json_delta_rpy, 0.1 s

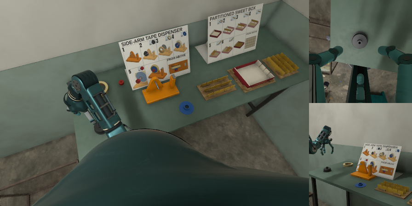R 440 229 192, 0 0 -100, -11 -99 0, 88, tips 0 -52 153, 45 26 152, -45 26 152. Base. Camera 94 -12 828, 47 -9 -88, -18 -98 0

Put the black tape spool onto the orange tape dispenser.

{"arm": {"position": {"x": 0.0, "y": -0.1, "z": -9.1}}}
